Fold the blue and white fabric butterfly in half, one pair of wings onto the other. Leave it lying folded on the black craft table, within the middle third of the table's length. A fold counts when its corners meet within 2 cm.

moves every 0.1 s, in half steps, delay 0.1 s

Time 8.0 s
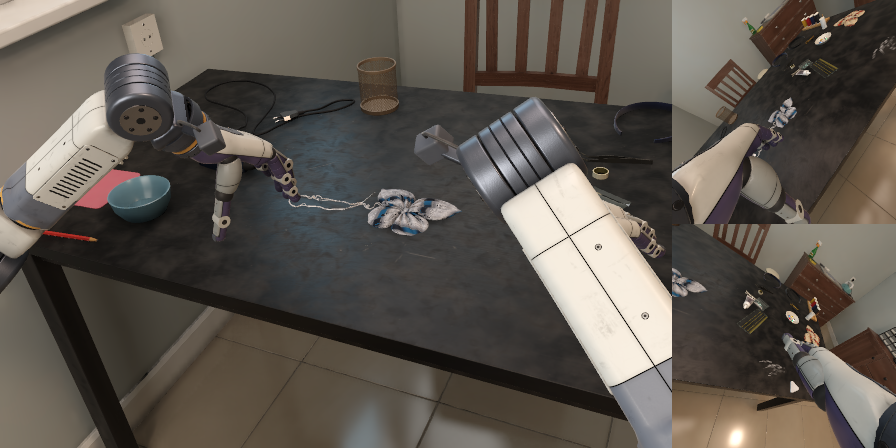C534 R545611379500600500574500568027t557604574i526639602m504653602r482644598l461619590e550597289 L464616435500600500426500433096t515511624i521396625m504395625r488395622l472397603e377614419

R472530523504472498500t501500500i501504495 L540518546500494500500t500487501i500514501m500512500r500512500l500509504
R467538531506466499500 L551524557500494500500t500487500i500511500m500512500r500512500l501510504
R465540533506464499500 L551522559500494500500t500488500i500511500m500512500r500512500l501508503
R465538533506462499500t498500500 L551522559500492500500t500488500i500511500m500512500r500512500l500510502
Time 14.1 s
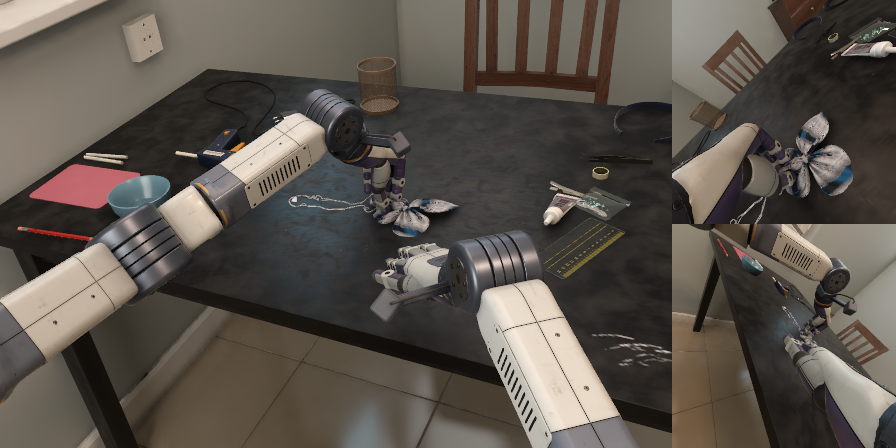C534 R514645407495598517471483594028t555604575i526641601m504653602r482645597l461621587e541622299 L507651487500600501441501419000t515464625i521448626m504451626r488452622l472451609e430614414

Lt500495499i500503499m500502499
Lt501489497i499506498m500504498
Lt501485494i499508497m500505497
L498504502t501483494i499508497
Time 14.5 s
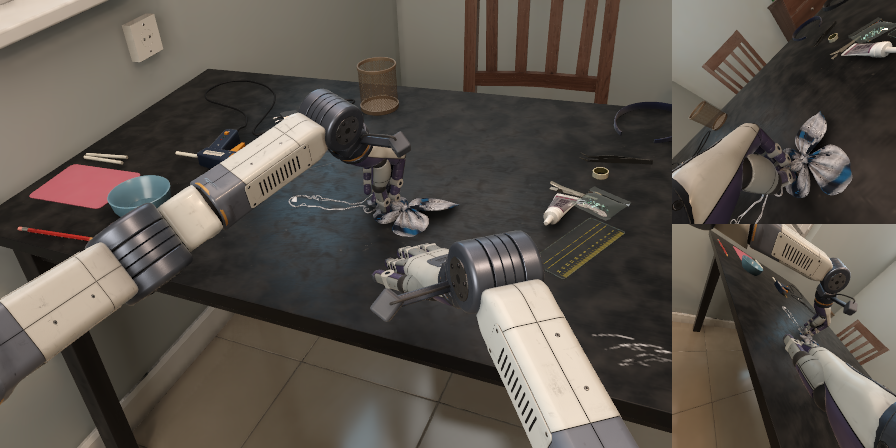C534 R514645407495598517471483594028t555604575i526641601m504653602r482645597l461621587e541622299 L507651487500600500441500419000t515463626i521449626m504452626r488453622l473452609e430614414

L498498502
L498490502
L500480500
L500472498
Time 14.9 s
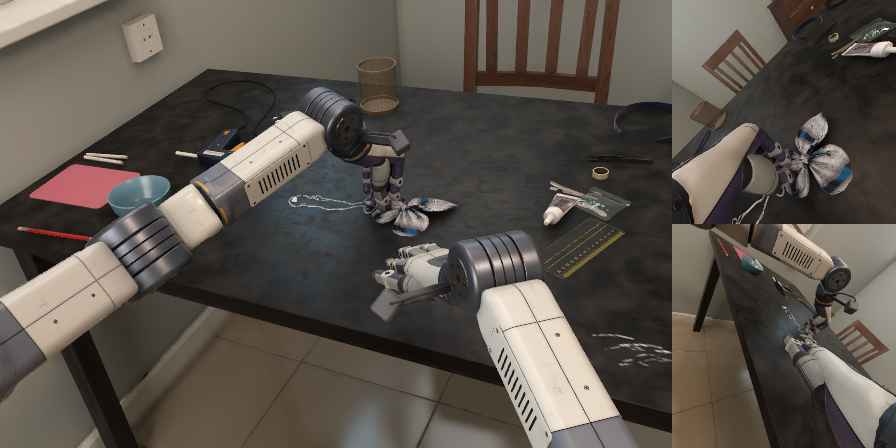C534 R514645407495598517471483594028t555604575i526641601m504653602r482645597l461621587e541622299 L507650487500600500441500419000t515462625i521449626m503452626r488453622l473452609e430614414

L501468494
L499466490500504500500
L496464484500514500500
L490462475500524500500
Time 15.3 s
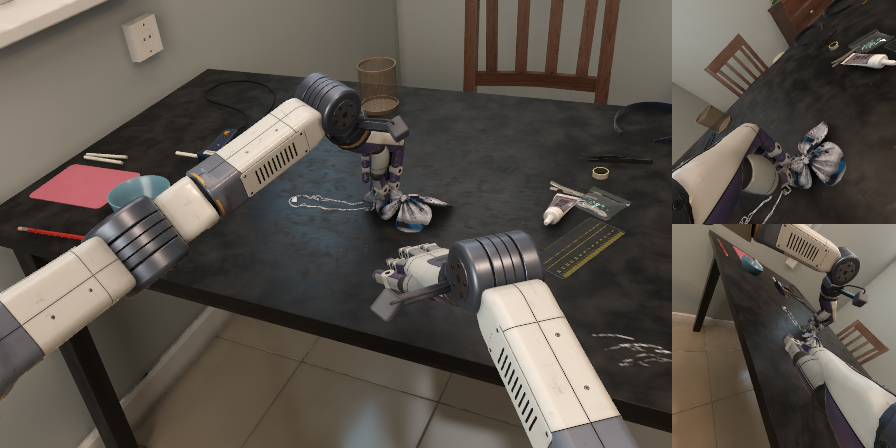C534 R514645407495598517471483594028t555604575i526641601m504653602r482645597l461621587e541622299 L507643485500600501439500421000t515462625i521449626m503452626r488453622l473452609e429612415

L487458467498530500500
L484454460498532500500
L482452454498532500500
L481458450500532500500
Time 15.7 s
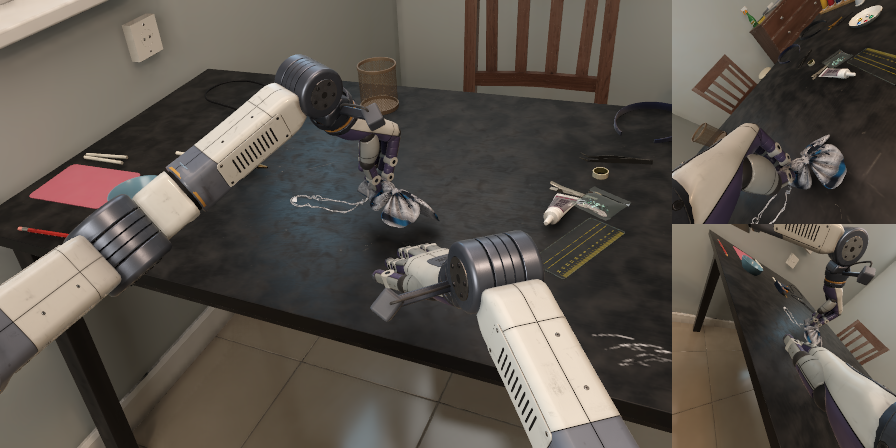C534 R514645407495598517471483594028t555604575i526641601m504653602r482645597l461621587e541622299 L504634478500600500424500435000t515462625i521449626m503452626r488453622l473452609e422613418

L479466450500532500500
L480476454498532500500
L484484460498532500500
L487490469498532500500
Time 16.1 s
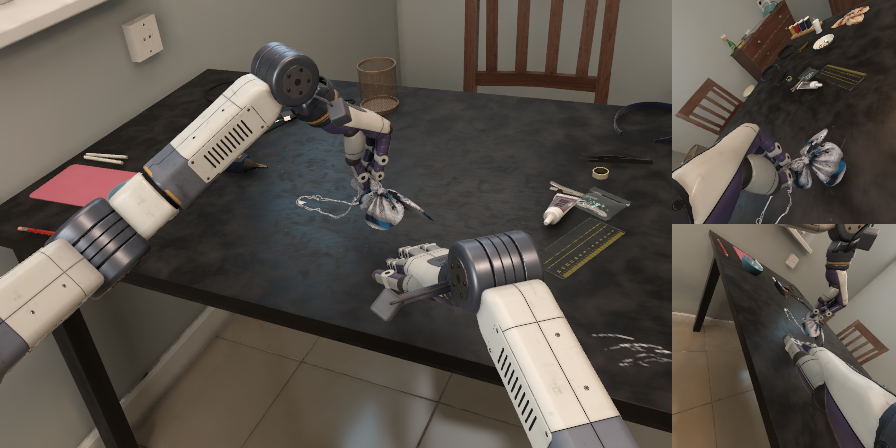C534 R514645407495598517471483594028t555604575i526641601m504653602r482645597l461621587e541622299 L501629469500600500413500451000t515462625i521449626m503452626r488453622l473452609e416614419

L490496475500532500500
L494498483500528500500
hold
L500500498498506500500
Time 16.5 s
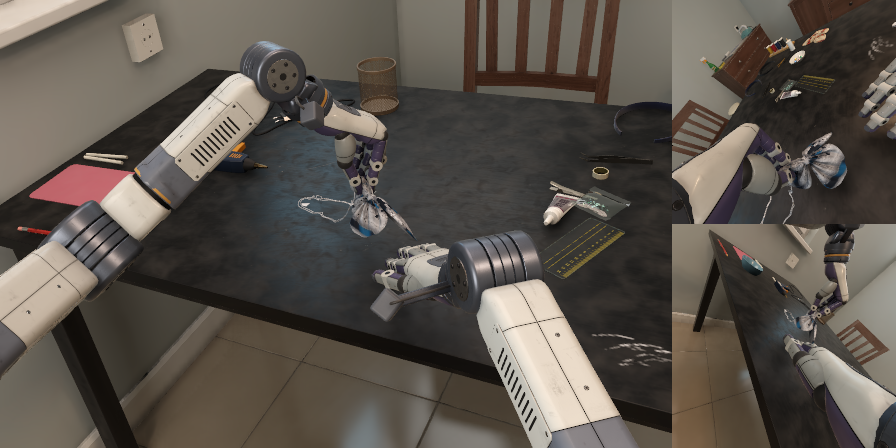C534 R514645407495598517471483594028t555604575i526641601m504653602r482645597l461621587e541622299 L499628465500600501405501470000t515462625i521449626m503452626r488453622l473452609e413615420

hold
hold
R492482519
R482464537
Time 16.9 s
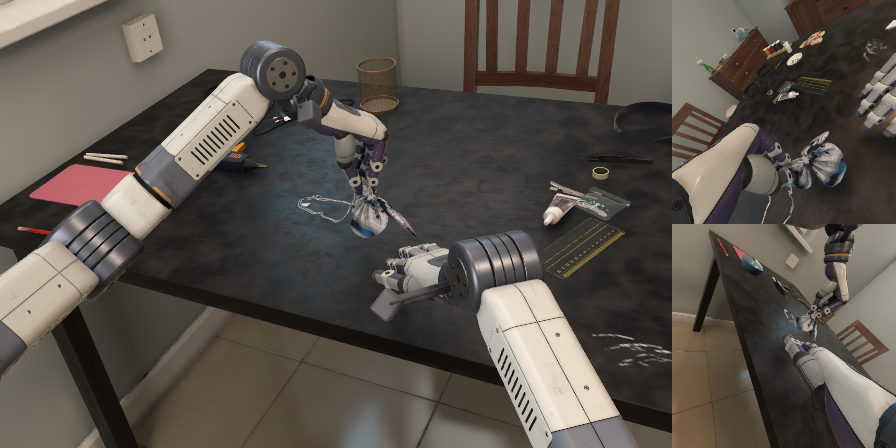C534 R514645408495598517471483594028t555604575i526641601m504653602r482645597l461621587e540621300 L499628465500600500405500470000t515462625i521449626m503452626r488453622l473452609e414615420

R477458552
R479470550
R486486547
R488498541
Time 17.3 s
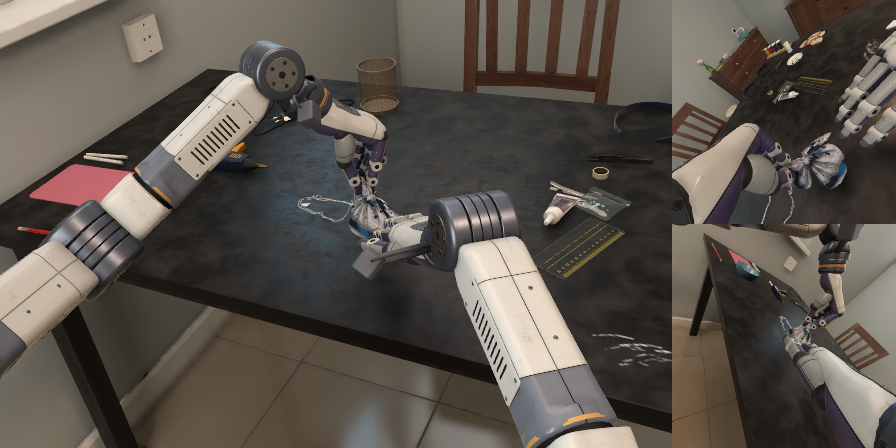C534 R510638418494599516471483594028t555604575i526641601m504653602r482645597l461621587e534616310 L499628465500600500405500470000t515462625i521449626m503452626r488453622l473452609e414615420

R491512533
R492520525
R494528520
R494528518
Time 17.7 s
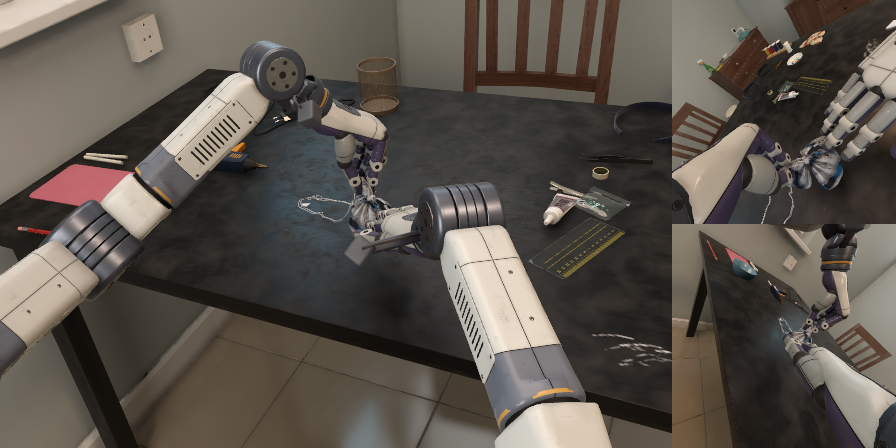C534 R508642423495599516471483594028t555604575i526641601m504653602r482645597l461621587e530616314 L499628465500600500405500470000t515462625i521449626m503452626r488453622l473452609e414615420

R494526518e491494511
R494524520e493484511
R494520522e491480515
R492516521e484490517
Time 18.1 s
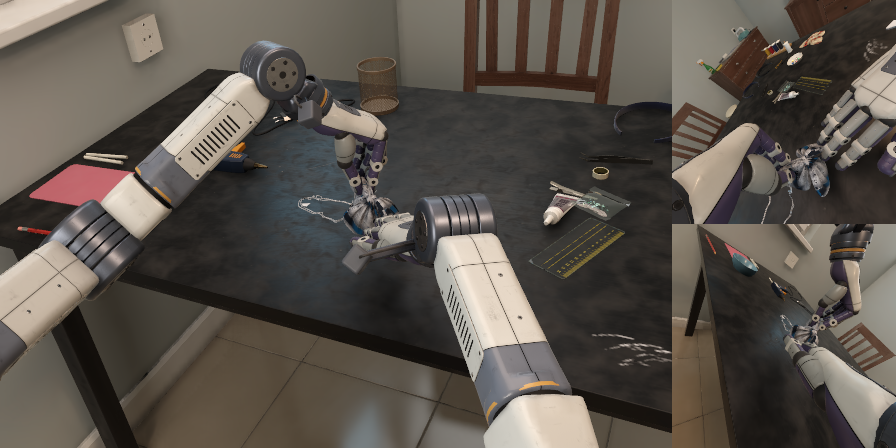C534 R507646427495599516471483594028t555604575i526641601m504653602r482645597l461621587e529615316 L499628465500600500405500470000t515462625i521449626m503452626r488453622l473452609e414615420

R495508516e489492511
Re495496506
hold
hold
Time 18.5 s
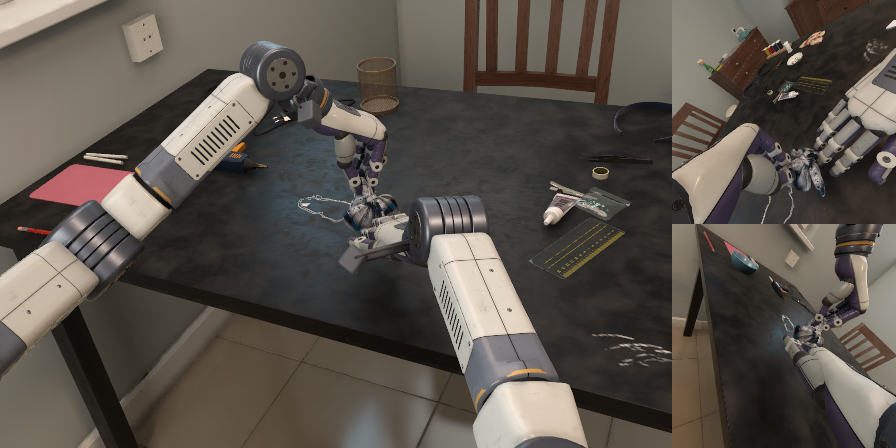C534 R506647429495598517471483594028t555604575i526641601m504653602r482645597l461621587e526613318 L499628465500600500405500470000t515462625i521449626m503452626r488453622l473452609e414615420

hold
R496502504
R489502509
R487502515e487488513
R486500517e487480515
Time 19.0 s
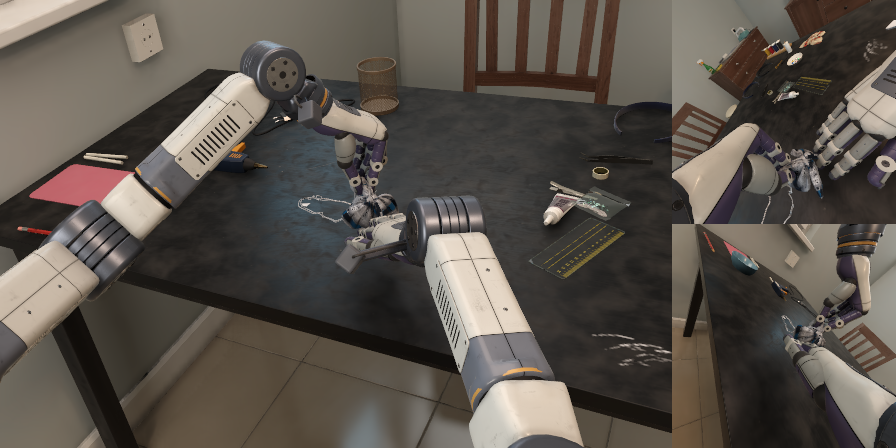C534 R505648431495598516471483594028t555604575i526641601m504653602r482645597l461621587e525613320 L499628465500600500405500470000t515462625i521449626m503452626r488453622l473452609e414615420

R488500517e487478515
R488500517
hold
hold
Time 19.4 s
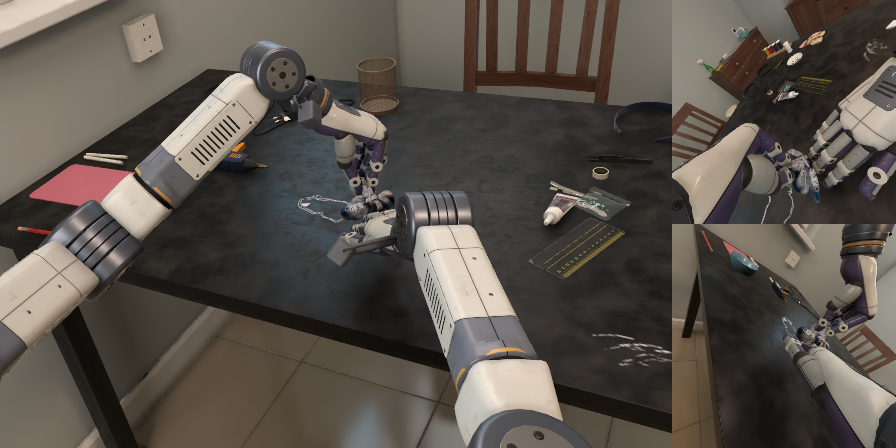C534 R503648434495598516471483594028t555604575i526641601m504653602r482645597l461621587e522610322 L499628465500600500405500470000t515462625i521449626m503452626r488453622l473452609e414615420

hold
hold
R500506500 L500506496
R500512502e500496500 L503512490
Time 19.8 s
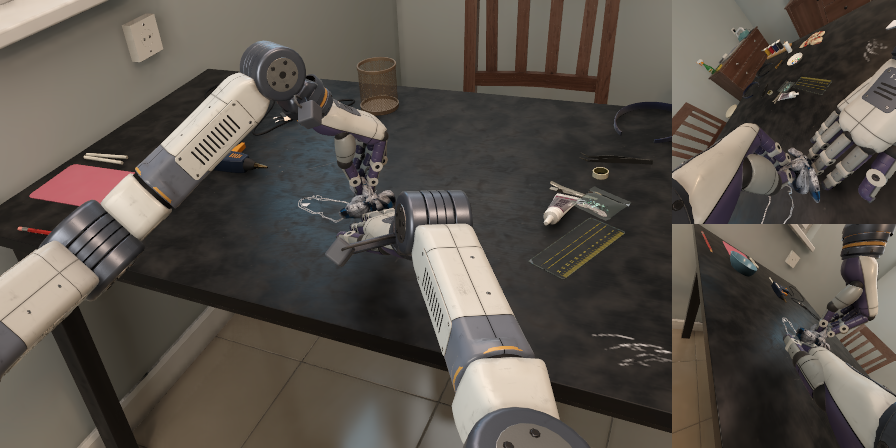C534 R503648434495598517471483594028t555604575i526641601m504653602r482645597l461621587e522610322 L499628465500600500405500470000t515462625i521449626m503452626r488453622l473452609e414615420

R500520502e500496500 L503520488
R500524500 L503524488e488510501
R500532500 L503530490
R500534500 L503532490
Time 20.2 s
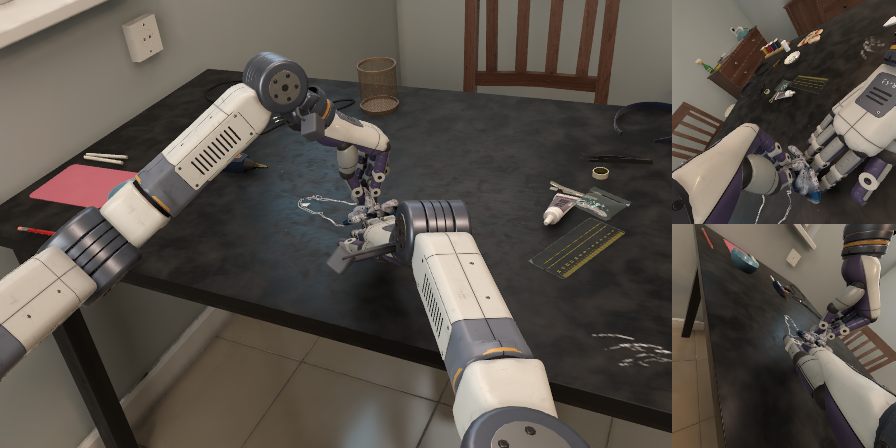C534 R503653434495598517471483594028t555604575i526641601m504653602r482645597l461621587e522611322 L500633462500600500405500470000t515462625i521449626m503452626r488453622l473452609e412618419

R500534500 L503534494
R500532500 L500532496
R500530500 L500528498
R500526500 L500524500
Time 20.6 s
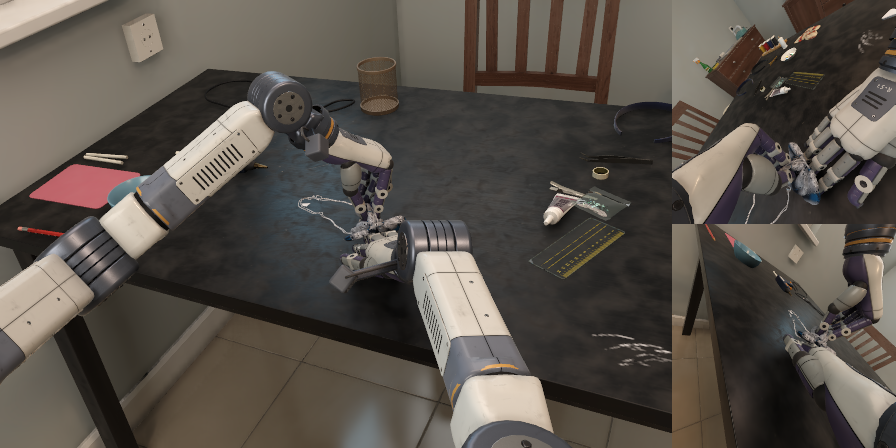C534 R503659434495598517471483594028t555604575i526641601m504653602r482645597l461621587e521614322 L500639461500600500405500470000t515462625i521449626m503452626r488453622l473452609e410621419

R500516500 L500516500
R500506500
hold
hold
hold
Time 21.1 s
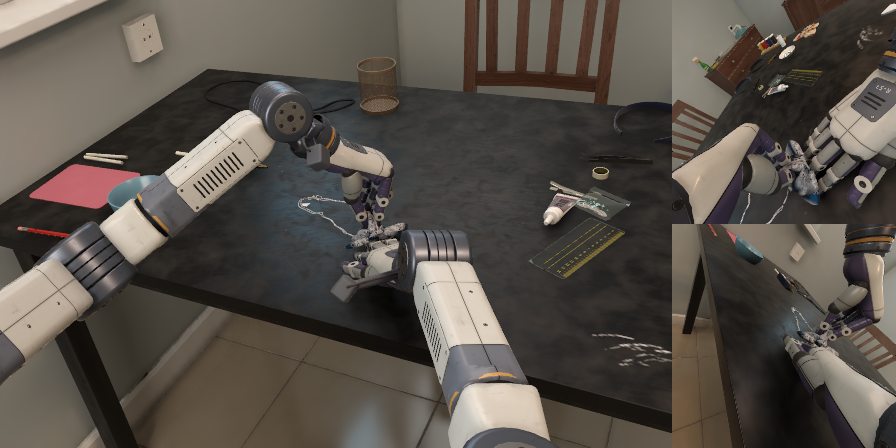C534 R503661434495598517471483594028t555604575i526641601m504653602r482645597l461621587e521616322 L500641461500600500405500470000t515462625i521449626m503452626r488453622l473452609e410622419

R503500494 L500504502
R503500486e519492486 L500508502
R506500480e526492480 L500514500
R508498479e526496480 L500516498
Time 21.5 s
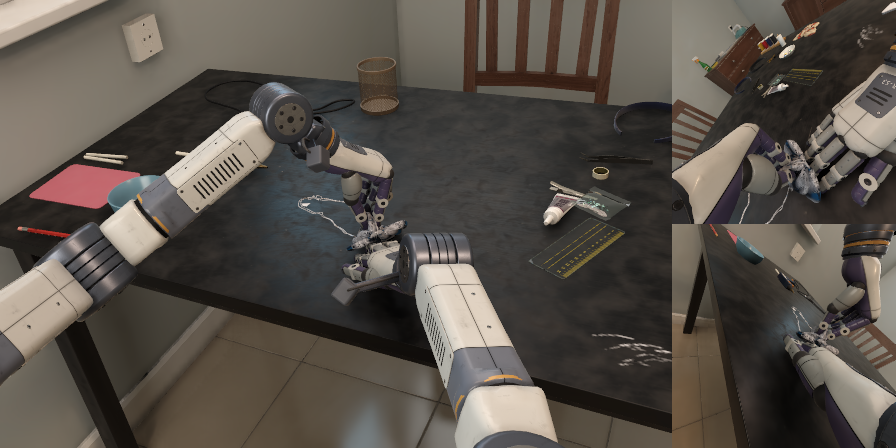C534 R503661432495598517471482594028t555604575i526641601m504653602r482645597l461621587e524614320 L500642462500600500405500470000t515462625i521449626m503452626r488453622l473452609e410623419

R508500477 L500516500
R506500476 L500514500
R507502473 L500514500
R509502471 L500514500
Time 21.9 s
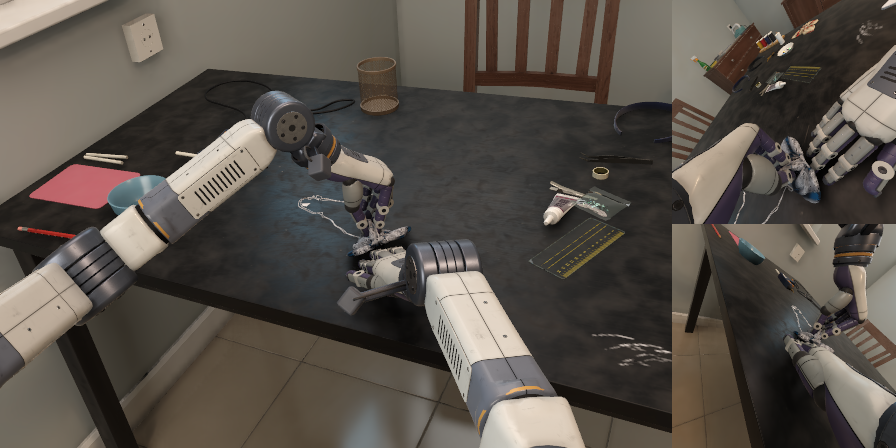C534 R505661427495598517471482594028t555604575i526641601m504653602r482645597l461621587e529615316 L500645461500600500405500470000t515462625i521449626m503452626r488453622l473452609e409624418

R511502467 L500514500
R511500465 L500514500
R512500461 L500512500
R512500459 L500510500
